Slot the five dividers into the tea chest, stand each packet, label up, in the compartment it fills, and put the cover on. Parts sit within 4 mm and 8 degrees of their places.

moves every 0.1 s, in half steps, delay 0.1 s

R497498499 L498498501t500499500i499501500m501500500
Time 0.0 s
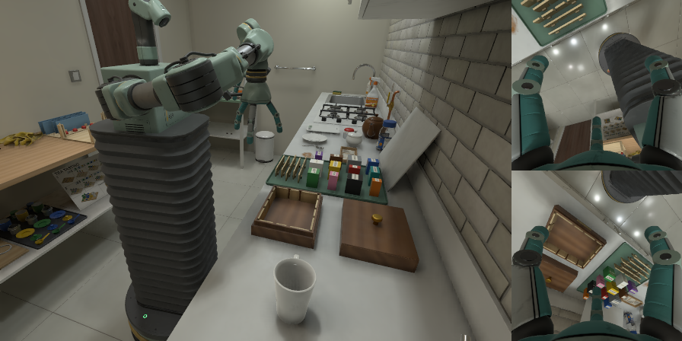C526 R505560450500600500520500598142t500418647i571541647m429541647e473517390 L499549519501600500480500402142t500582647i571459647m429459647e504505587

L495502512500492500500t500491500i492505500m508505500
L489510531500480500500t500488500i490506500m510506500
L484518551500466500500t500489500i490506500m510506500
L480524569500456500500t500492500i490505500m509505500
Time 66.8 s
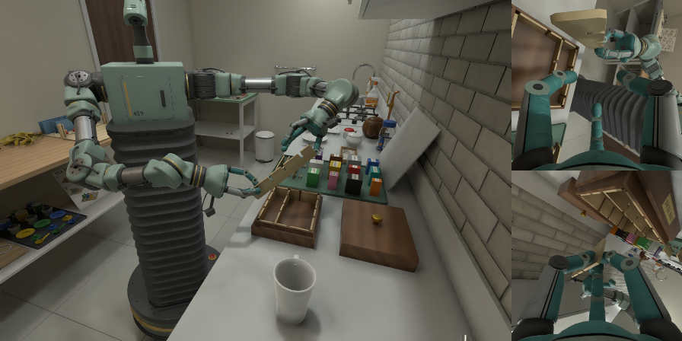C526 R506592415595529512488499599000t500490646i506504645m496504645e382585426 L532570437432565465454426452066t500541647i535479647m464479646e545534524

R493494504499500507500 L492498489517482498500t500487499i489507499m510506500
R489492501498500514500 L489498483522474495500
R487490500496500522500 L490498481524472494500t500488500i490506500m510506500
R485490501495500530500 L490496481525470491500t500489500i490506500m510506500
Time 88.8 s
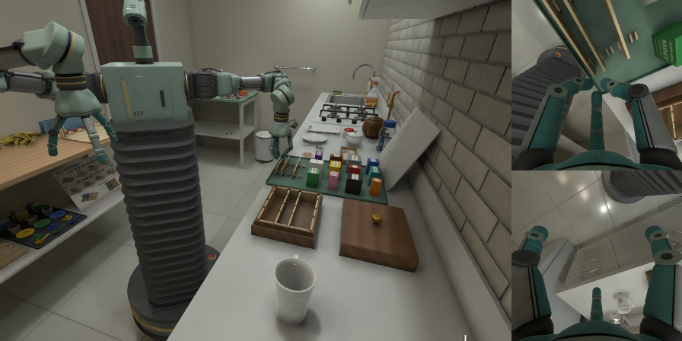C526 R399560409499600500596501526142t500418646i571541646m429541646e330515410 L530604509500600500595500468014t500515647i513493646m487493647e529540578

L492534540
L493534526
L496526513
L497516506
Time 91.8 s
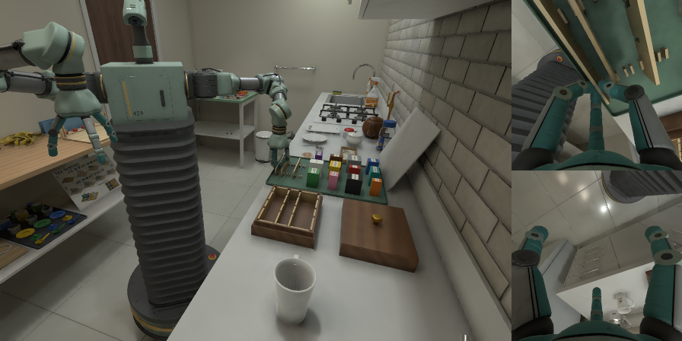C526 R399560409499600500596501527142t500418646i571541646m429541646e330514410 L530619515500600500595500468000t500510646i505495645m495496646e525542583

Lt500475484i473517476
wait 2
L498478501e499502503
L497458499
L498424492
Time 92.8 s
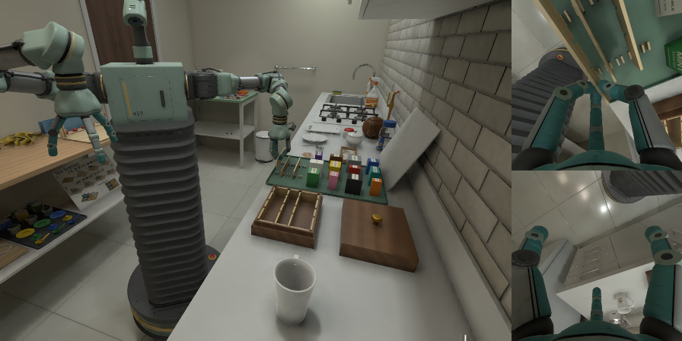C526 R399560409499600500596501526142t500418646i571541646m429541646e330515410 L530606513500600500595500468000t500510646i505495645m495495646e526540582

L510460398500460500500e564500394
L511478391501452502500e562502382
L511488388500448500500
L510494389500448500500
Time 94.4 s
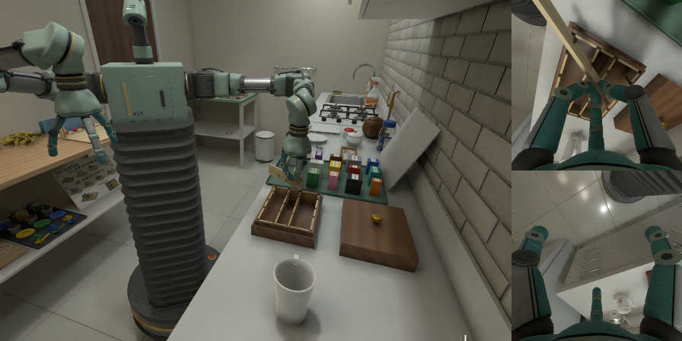C526 R399560408499600500596501526142t500418646i571541646m429541646e330514410 L538598443499600501573500568000t500510646i505495645m495495646e544533511

L507500410499448498500
L506510420500448500500
L506520429500450500500
L504532439500454500500
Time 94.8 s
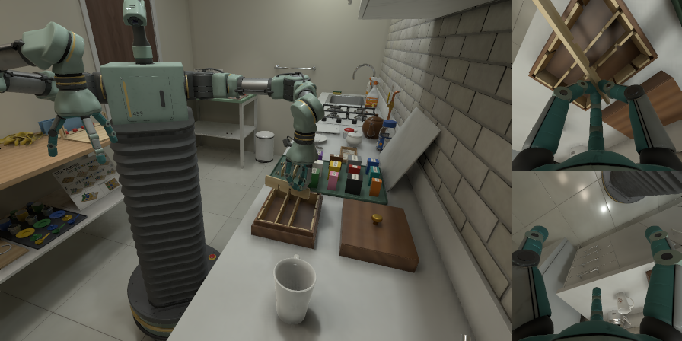C526 R399560408499600500596501527142t500418646i571541646m429541646e330514410 L540599430499600501554500584000t500510646i505495645m495495646e541534501

L503536446499462498500
L503528458
L500516470
L501506484
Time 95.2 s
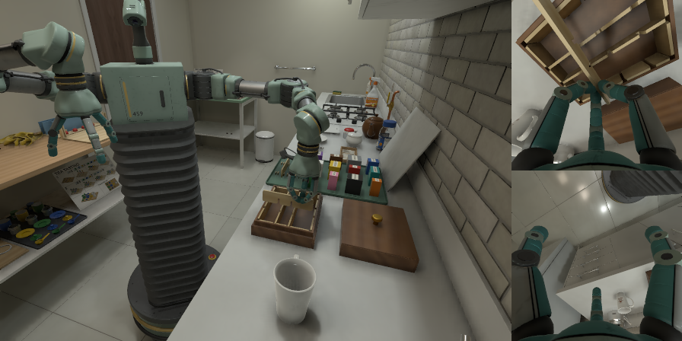C526 R399560408499600500596501527142t500418646i571541646m429541646e330514410 L541605420499600501533500594000t500510646i505495645m495495646e538538490

hold
hold
hold
L496496502500498500500
hold
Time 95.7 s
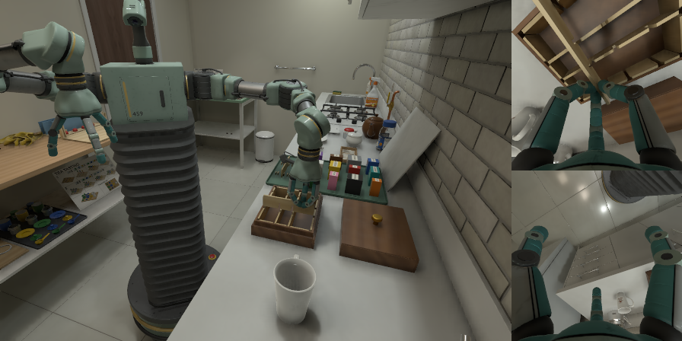C526 R399560409499600500596501527142t500418646i571541646m429541646e330514410 L541605418499600500533500594000t500510646i505495645m495495646e537538489

hold
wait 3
L500498504
L504500507502502499500
L505506506
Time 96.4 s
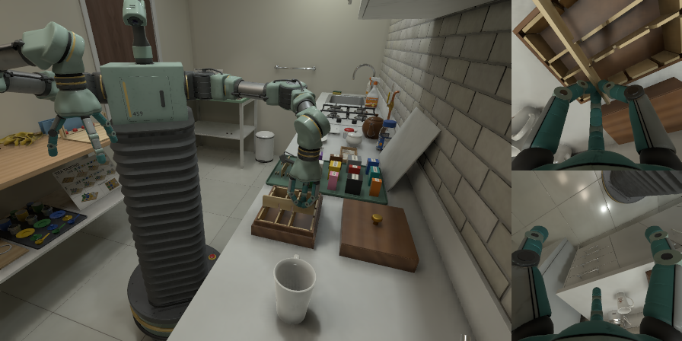C526 R399560408499600500596501527142t500418646i571541646m429541646e330514410 L541605418499600500532500595000t500510646i505495645m495495646e537538489

L503508505
L499512503
L497512504
L496512502
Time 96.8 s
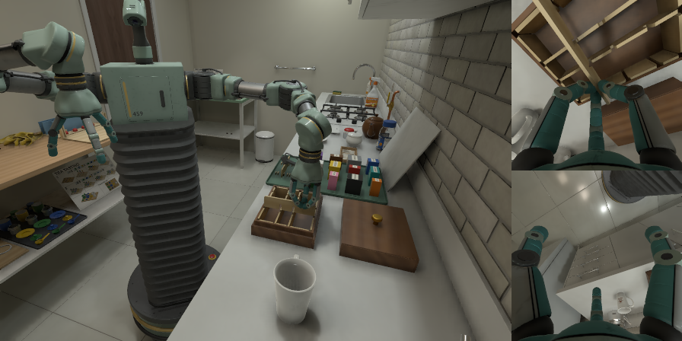C526 R399560408499600500596501527142t500418646i571541646m429541646e330514410 L542607419500600501533499594000t500510646i505495645m495495646e537539489

L496512502
L496512502
L496512502
L496512502
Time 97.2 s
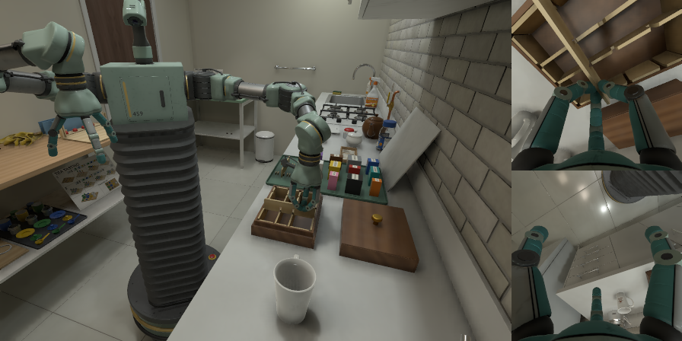C526 R399560408499600500596501527142t500418646i571541646m429541646e330514410 L542610419500600501533499594000t500510646i505495645m495495646e537540489

L496512502
L496512502
L498512501
L498512501
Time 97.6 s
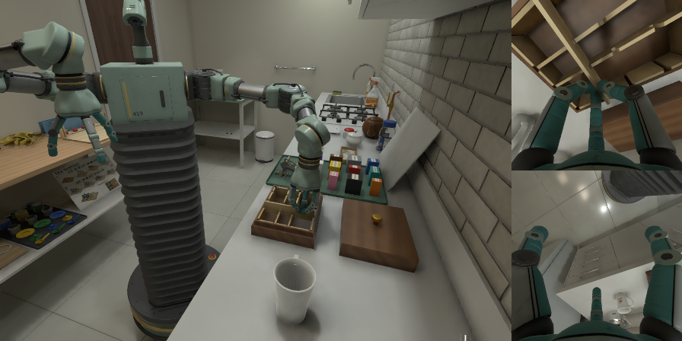C526 R399560408499600500596501527142t500418646i571541646m429541646e330514410 L542612419500600501533499594000t500510646i505495645m495495646e537541488

L496512502
L496512502
L496512502
L496512502
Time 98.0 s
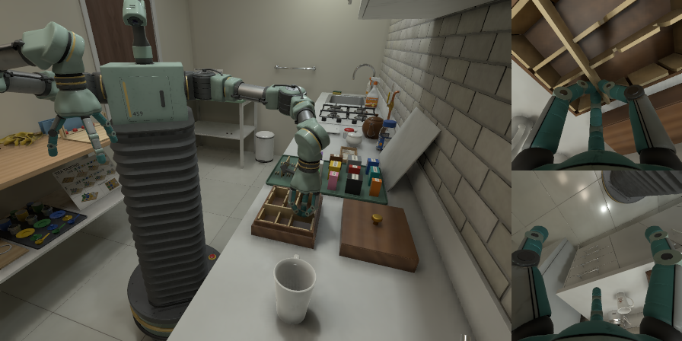C526 R399560408499600500596501527142t500418646i571541646m429541646e330514410 L542614419500600501533499594000t500510646i505495645m495495646e537543488

L496512502
L496512502
L497512504
L497508504
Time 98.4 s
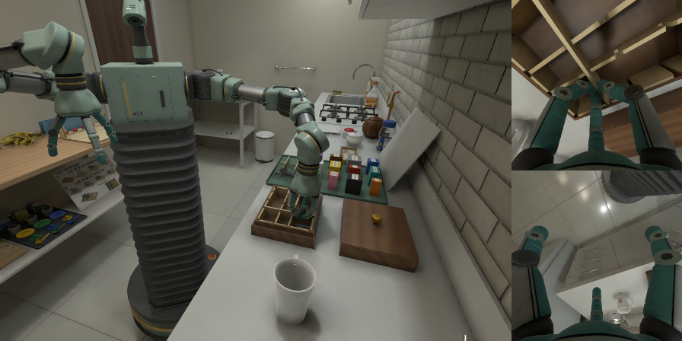C526 R399560408499600500596501527142t500418646i571541646m429541646e330514410 L542617419500600501533499594000t500510646i505495645m495495646e536544488

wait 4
Lt500482489i480513484m521513483
Lt500494497i494504496m507504496
Lt500501500i501500500m499500500
Lt500502500i502499500m498499500
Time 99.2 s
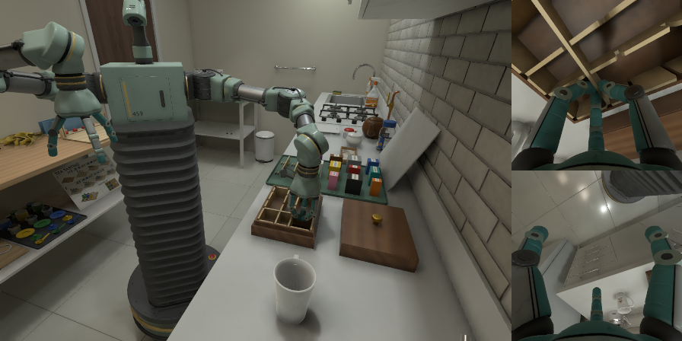C526 R399560408499600500596501526142t500418646i571541646m429541646e330514410 L542618419500600501533499594002t500511646i506495645m495495646e536545488

Lt500503500i503499500m497499500
hold
Lt500502500
Lt500500499
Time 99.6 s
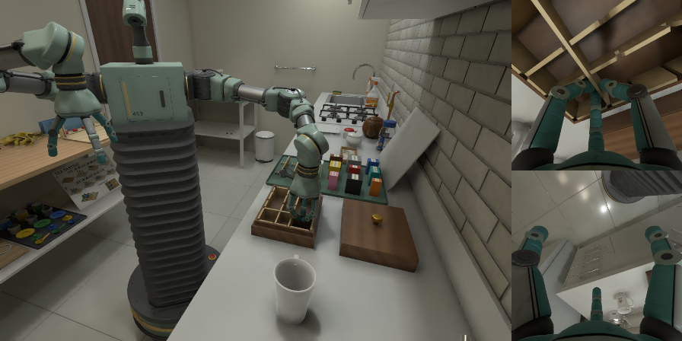C526 R399560408499600500596501526142t500418646i571541646m429541646e330514410 L542618419500600501533499594007t500514646i508493645m492493646e536545488

Lt500499500
Lt500499500i501500500
hold
Li502500500
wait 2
L497480504
L497460508500502500500
L496436522500510500500
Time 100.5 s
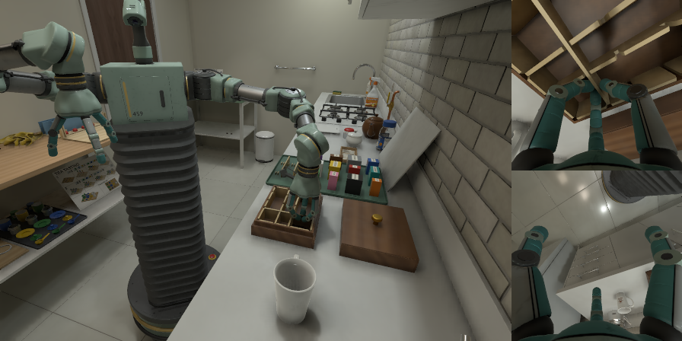C526 R399560408499600500596501527142t500418646i571541646m429541646e330514410 L542618419499600501533499594009t500514646i510493645m491493646e536545488

L494422544500522500500i499500500m500500499
L493426569500536500500i499500500m497499499
L491440591500544500500t500501500i501500501m497499500
L491462608500550500500i502500501m496499501
